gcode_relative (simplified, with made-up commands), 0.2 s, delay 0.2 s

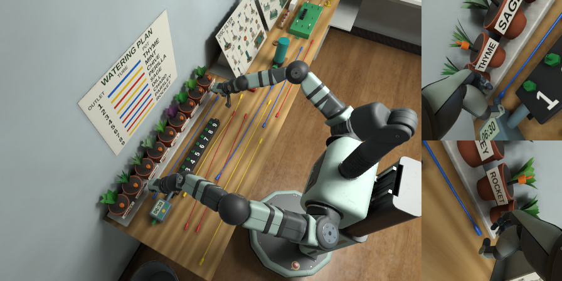R 668 -306 45, 0 -33 -94, 100 -1 0, 13, tips 14 21 90, 14 56 91, 5 37 63, -9 34 56. L 674 282 44, 1 19 -98, -100 1 -1, 12, tips 14 -21 90, 15 -55 91, 5 -36 62, -8 -34 56. Base. Camera 302 498 1151, 22 -43 -88, -89 -45 -1

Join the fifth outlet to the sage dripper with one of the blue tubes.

T1 G91 G1 X0.0 Y0.0 Z0.0 A0.0 B0.0 C0.0 S10.5
T1 M100 (thumb) -1.8 -11.1 5.6
T1 M100 (index) -2.7 13.3 6.6
T1 M100 (middle) 0.0 0.0 2.7
T1 M100 (ring) 1.0 0.0 2.8
T2 G91 G1 X0.0 Y0.0 Z0.0 A0.0 B0.0 C0.0 S10.7
T2 M100 (middle) 0.0 1.0 0.5
